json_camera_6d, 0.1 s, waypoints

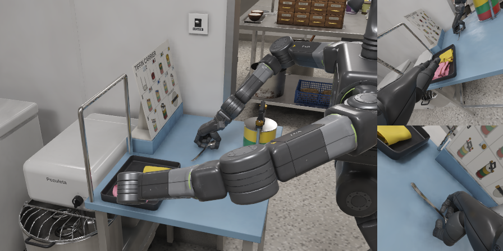R 78 95 1624, 9 86 50, -94 -10 33, 7, tips 17 31 107, 18 63 107, 6 43 74, -10 40 66, -21 39 60. L -129 230 1139, -2 78 63, 9 63 -77, 29, tips 56 -104 74, 27 -144 97, 4 -153 102, -18 -145 98, -40 -123 85. Base. Camera 1642, 0 -89 -45
{"right": {"position": [0.078, 0.095, 1.624], "rotation": [-0.338, 0.501, -0.797, -0.937, -0.102, 0.333], "gripper": 0.007, "thumb": [0.017, 0.031, 0.107], "index": [0.018, 0.063, 0.107], "middle": [0.006, 0.043, 0.074], "ring": [-0.010, 0.040, 0.066], "little": [-0.021, 0.039, 0.060]}, "left": {"position": [-0.129, 0.230, 1.139], "rotation": [0.995, -0.044, 0.085, 0.094, 0.628, -0.773], "gripper": 0.029, "thumb": [0.056, -0.104, 0.074], "index": [0.027, -0.144, 0.097], "middle": [0.004, -0.153, 0.102], "ring": [-0.018, -0.145, 0.098], "little": [-0.040, -0.123, 0.085]}, "base": [0.000, 0.000, 0.000]}

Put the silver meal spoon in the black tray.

{"right": {"position": [0.081, 0.095, 1.623], "rotation": [-0.392, 0.491, -0.778, -0.915, -0.119, 0.386], "gripper": 0.006, "thumb": [0.017, 0.031, 0.106], "index": [0.018, 0.062, 0.108], "middle": [0.006, 0.043, 0.074], "ring": [-0.010, 0.040, 0.065], "little": [-0.021, 0.039, 0.060]}, "left": {"position": [-0.129, 0.231, 1.139], "rotation": [0.995, -0.043, 0.085, 0.093, 0.628, -0.773], "gripper": 0.030, "thumb": [0.056, -0.104, 0.074], "index": [0.027, -0.144, 0.097], "middle": [0.004, -0.153, 0.102], "ring": [-0.018, -0.145, 0.098], "little": [-0.040, -0.122, 0.086]}, "base": [0.000, 0.000, 0.000]}
